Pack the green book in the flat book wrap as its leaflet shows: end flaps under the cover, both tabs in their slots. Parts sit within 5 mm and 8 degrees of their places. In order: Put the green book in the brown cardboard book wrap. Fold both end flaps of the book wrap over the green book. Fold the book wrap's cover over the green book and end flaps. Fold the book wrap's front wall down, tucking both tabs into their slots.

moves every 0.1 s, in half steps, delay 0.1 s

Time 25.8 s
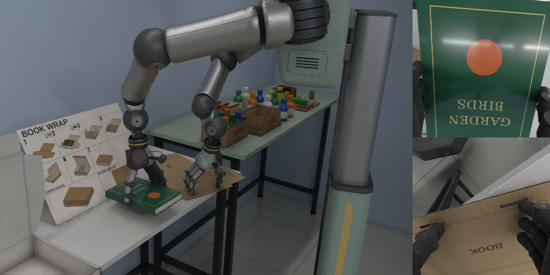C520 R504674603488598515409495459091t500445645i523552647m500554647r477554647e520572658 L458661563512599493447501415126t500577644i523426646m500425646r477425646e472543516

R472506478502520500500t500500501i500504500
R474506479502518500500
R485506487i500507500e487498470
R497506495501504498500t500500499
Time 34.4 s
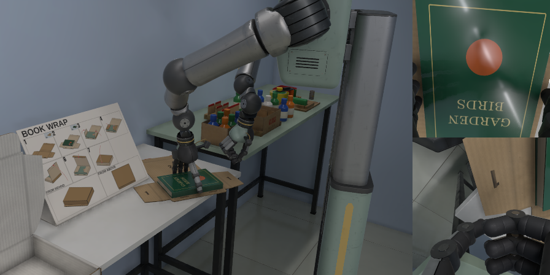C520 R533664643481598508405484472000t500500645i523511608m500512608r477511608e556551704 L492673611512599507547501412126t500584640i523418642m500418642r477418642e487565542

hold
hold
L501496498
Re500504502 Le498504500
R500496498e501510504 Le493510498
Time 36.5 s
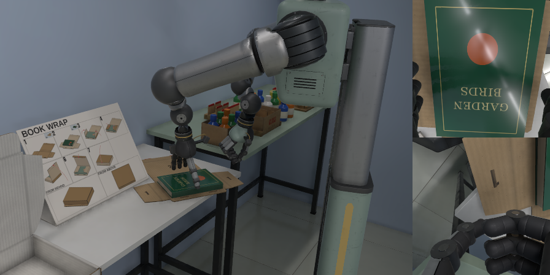C520 R533664643481598508405484472000t500500645i523511608m500512608r477511608e556558706 L490667610512599511542505409126t500584640i523420643m500419643r477419642e480570535

L469486483516520500500t500496502i500503502m500504502r500504502
L467486481516520500500t500495503i500505503m500505503r500505503
L469486483516520500500i500507503m500507503r500506503
L469486483516520500500i500507502m500506502r500505502
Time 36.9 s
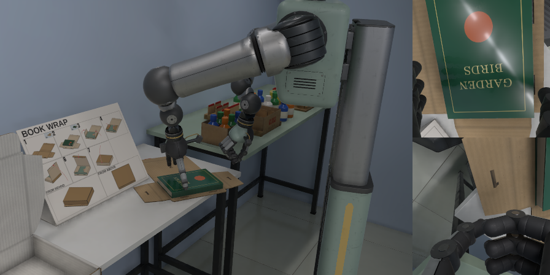C520 R533664643481598508405484472000t500500645i523511608m500512608r477511608e556558706 L482663607514597521528516405126t500580642i523423645m500423645r477423645e477568525

L471486480516520500500t500495502i500506501m500506501r500505501
L469486481515518501500t500494501i500505500m500505500
L469486483515518501500i500505500m500505500r500506500
L470488485516520500500t500493500i500505500m500505500r500505500
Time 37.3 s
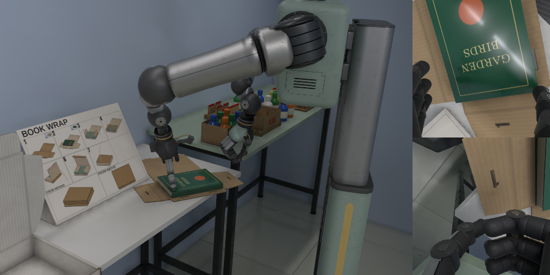C520 R533664643481598508405484472000t500500645i523511608m500512608r477511608e556558706 L476660603517594530513528405126t500574645i523431647m500431647r477429647e475565515

L470490485516520500500i500505500m500505500r500505500
L471492484516518500500t500496500i500504500m500505500r500505500
L472492486516518500500t500495500i500504500m500504500r500505500
L470494489515520501500i500504500m500505500r500505500
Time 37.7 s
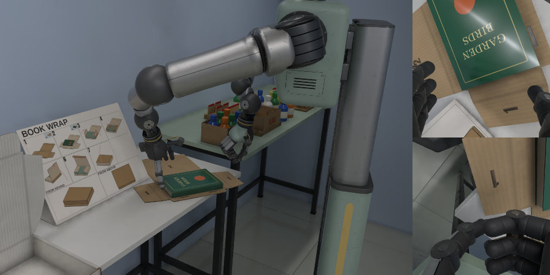C520 R533664643481598508405484472000t500500645i523511608m500512608r477511608e556558706 L469659601522590538499540408114t500568645i523437647m500437647r477436647e474564509

L471496491515520501500t500495500i500504500m500504500r500505500
L473500492516518500500i500504500m500504500r500505500
L471500493516518500500t500496500i500504500m500505500r500505500
L474502494515520501500t500497500i500504500m500505500r500505500
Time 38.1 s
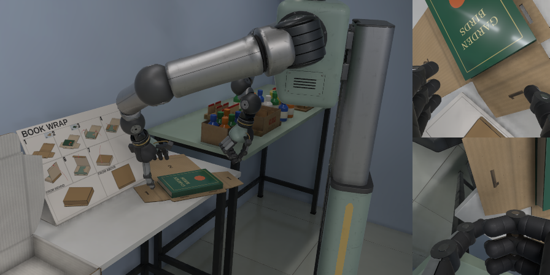C520 R533664643481598508405484472000t500500645i523511608m500512608r477511608e556558706 L463658599528585545486550415105t500563645i523441647m500441647r477441647e474563507

L474504496515520501500t500495500i500504500m500505500r500505500
L475506498516520500500t500493500i500505500m500505500r500505500
L475506500516518500500t500495500i500505500m500505500r500505500
L475508500515518501500t500493500i500505500m500505500r500505500
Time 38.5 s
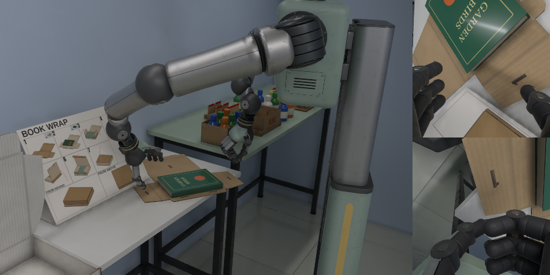C520 R533664643481598508405484472000t500500645i523511608m500512608r477511608e556558706 L456659599535579550473560424094t500558645i523446647m500447647r477447647e474563510

R501500498 L475510500515520501500t500496500i500505500m500505500r500505500
R504512499 L473510500515520501500t500494500i500505500m500505500r500505500
R506526499 L475510500516518500500i500505500m500505500r500505500
R508532498500500502500 L477510499516518500500t500494500i500505500m500505500r500505500e518518568
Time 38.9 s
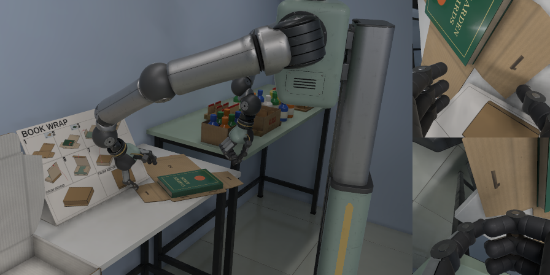C520 R533666643481598509405484472000t500500645i523511608m500512608r477511608e556559706 L451661599542573554463568436083t500553645i523452647m500453647r477452647e475565520

R507532496 L477510499515518501500t500497500i500505500
R507530496 L484514502509512502500t500497500
R503530497 L497522503507506502500t500497500
R497520497 L507518504t500496500
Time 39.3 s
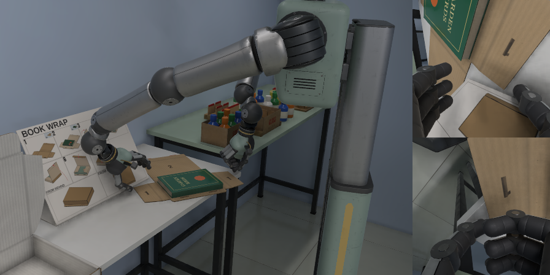C520 R534674643480598509406483472000t500500645i523511608m500512608r477511608e558563705 L446665600548568555456573447076t500549645i523456647m500456647r477456647e480570535

R490510492 L516512506500500500500t500499500i500501500m500501500r500501500
R484506492 L521508509t500495500i500504500m500504500r500505500
R482504492 L521506511t500501500i500501500m500501500r500501500
R485504496t500497502 L516504506i500499500
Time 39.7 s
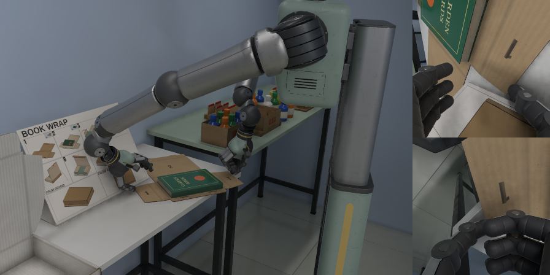C520 R533675642480598509406483472000t500502644i523511608m500512608r477511608e556564704 L448667601547569555455573448067t500542645i523458647m500458647r477458647e482573538

Li500498500r500498500
Lt500502500m500499500
Lt500502500m500499500
R491504498 L513502503
R489496497t500499502e484498494 L513494501t500503501
